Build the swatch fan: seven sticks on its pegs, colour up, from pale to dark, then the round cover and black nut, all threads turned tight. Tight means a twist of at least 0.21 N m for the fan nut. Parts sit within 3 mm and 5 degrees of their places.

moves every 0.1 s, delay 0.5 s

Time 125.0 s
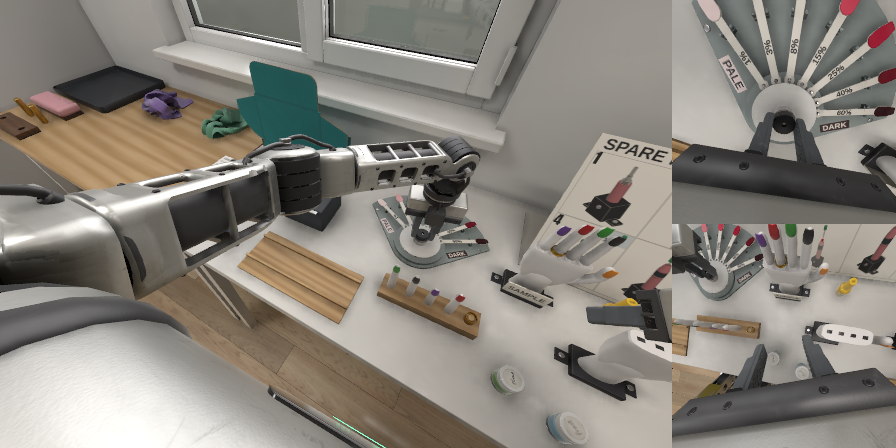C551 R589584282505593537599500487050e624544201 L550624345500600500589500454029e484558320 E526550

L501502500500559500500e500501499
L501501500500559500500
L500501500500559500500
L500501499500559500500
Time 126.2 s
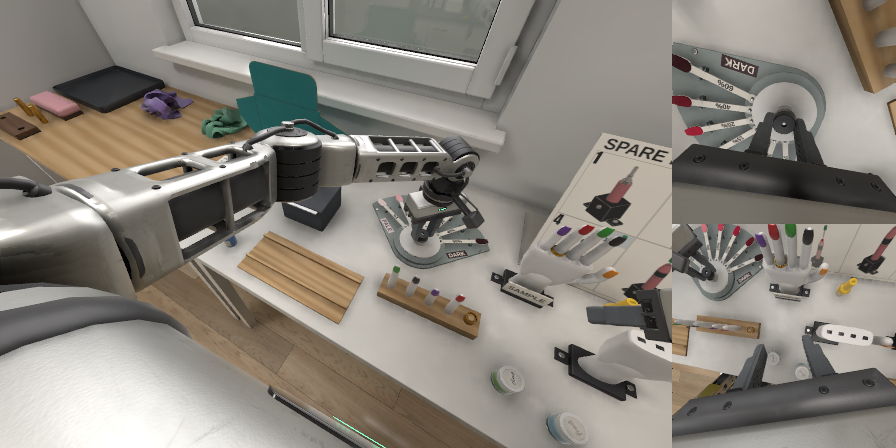C551 R589584282505593537599500487050e624544201 L550624345500600500400500494029e483554321 E526550

hold
L499501499500502500500
hold
hold
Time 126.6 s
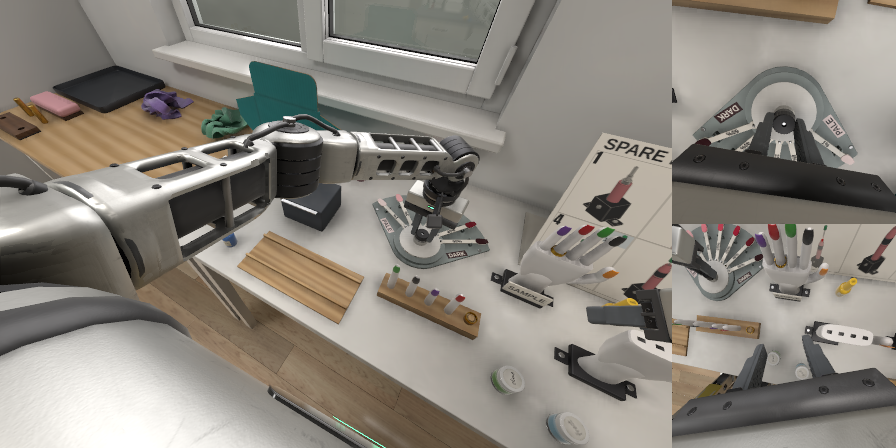C551 R589584282505593537599500487050e624544201 L550624345500600500431500572029e484552322 E526550

L499501499499500501510
L499501499499500501509
L500501500
hold
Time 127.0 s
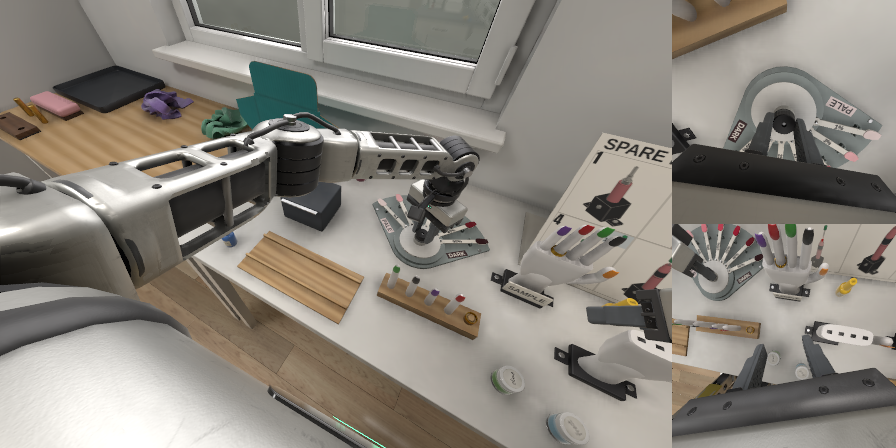C551 R589584282505593537599500487050e624544201 L550624345501600500447500585029e484552322 E526550

L500500501501496500514
L500499500501476500500
L500499500500454500500
L500500500500444500500
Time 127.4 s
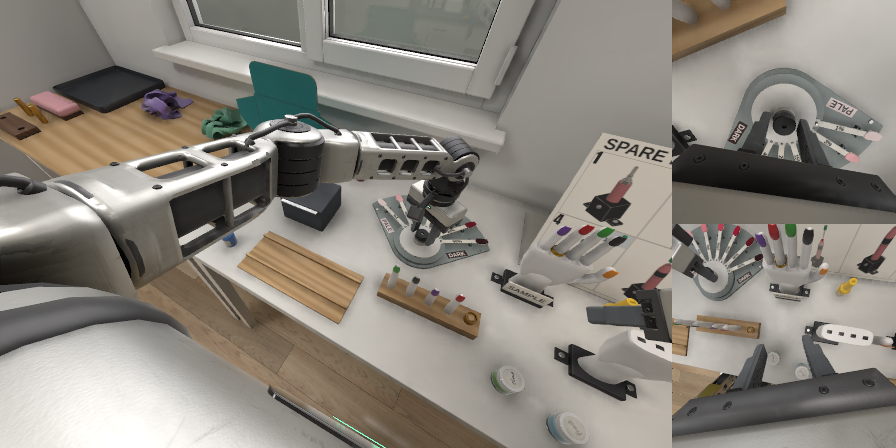C551 R589584282505593537599500487050e624544201 L550625345500600499447500585038e484552322 E526550

L500501500500443500500
L500500500500443500500
L500500500500443500500e499506498
L501500500500443500500
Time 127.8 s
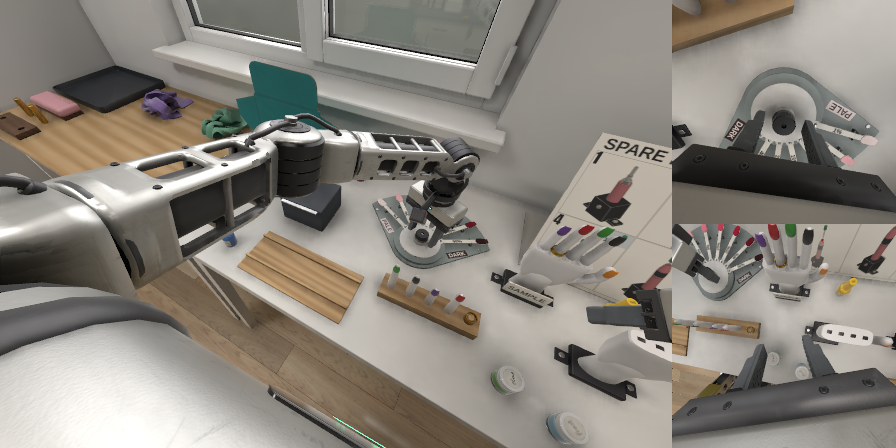C551 R589584282505593537599500487050e624544201 L550624345500600500428500570052e484553322 E526550

L500500500500442500500
L500500501500442500500
L500500501500443500500
L500500500500443500500
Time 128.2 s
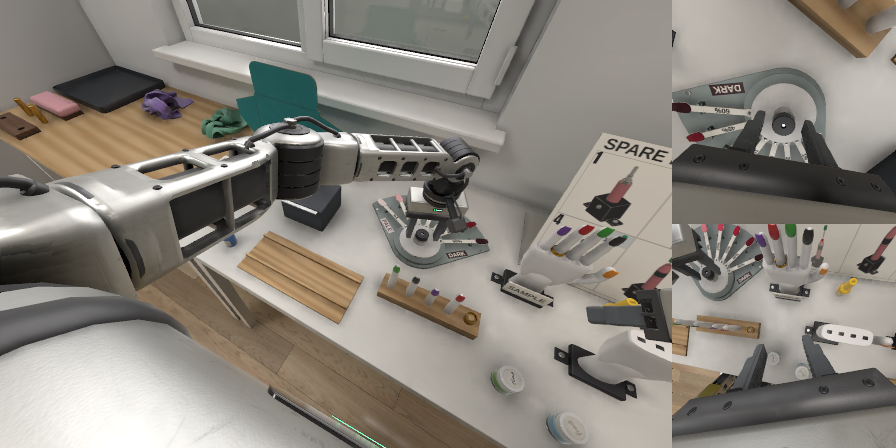C551 R589584282505593537599500487050e624544201 L550625345500600500400500503052e484553321 E526550

L500500500501443500500
L500500500500443500500
L500500499500442500500
L500500500500442500500
